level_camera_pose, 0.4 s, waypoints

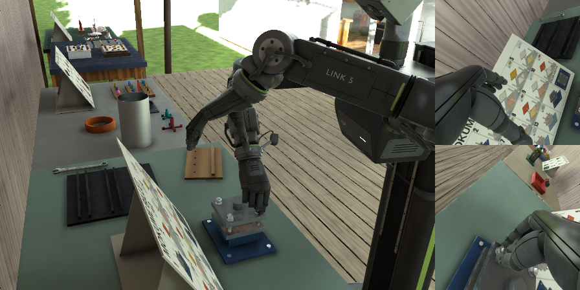R 96 520 767, 0 100 0, 24 0 -97, 3, tips 12 28 104, 14 50 106, 5 38 63, -8 34 56, -18 34 50. L 4 307 662, 0 100 0, 98 0 -20, 81, tips 13 10 103, 18 -89 104, 3 -90 105, -11 -90 102, -24 -88 86. Base. Camera 619, 0 42 91, 100 0 0
R524630442500600500524500403003t500500500i500500500m500500500r500500500l500500500 L501577416500600500598500480081t500500500i500500500m500500500r500500500l500500500 B500500500

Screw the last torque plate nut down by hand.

R524630442500600500524500403011t498496500i503504500r500500499l500500499 L501577416500600501598500480081
